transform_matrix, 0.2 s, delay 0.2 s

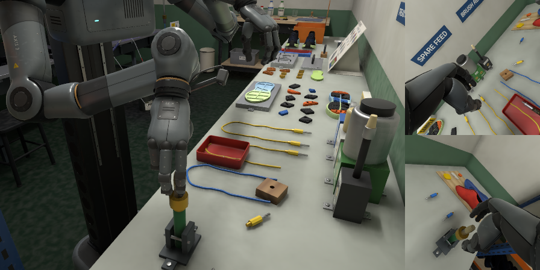R 565 -223 180, 0 -1 -100, 58 -82 1, 60, tips 15 9 123, 27 85 125, 6 85 124, -13 42 61. L 470 186 305, 0 0 -100, -100 0 0, 34, tips 17 -22 123, 26 -72 124, 6 -72 124, -13 -40 67. Base. Camera 882 -530 487, -57 68 -46, 76 65 0
right matrix: 0.816 0.578 0.001 0.565 0.578 -0.816 -0.005 -0.223 -0.002 0.005 -1.000 0.180; gripper: 0.060; thumb: 0.015 0.009 0.123; index: 0.027 0.085 0.125; middle: 0.006 0.085 0.124; ring: -0.013 0.042 0.061
left matrix: 0.000 -1.000 0.002 0.470 -1.000 0.000 -0.004 0.186 0.004 -0.002 -1.000 0.305; gripper: 0.034; thumb: 0.017 -0.022 0.123; index: 0.026 -0.072 0.124; middle: 0.006 -0.072 0.124; ring: -0.013 -0.040 0.067
base: 0.000 0.000 0.000

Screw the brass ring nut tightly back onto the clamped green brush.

right matrix: 0.616 0.788 -0.003 0.533 0.788 -0.616 -0.005 -0.248 -0.006 0.000 -1.000 0.253; thumb: 0.016 0.008 0.124; index: 0.027 0.086 0.124; ring: -0.013 0.040 0.066
left matrix: 0.000 -1.000 0.003 0.470 -1.000 0.000 -0.003 0.186 0.003 -0.003 -1.000 0.305; thumb: 0.017 -0.022 0.124
base: 0.000 0.000 0.001
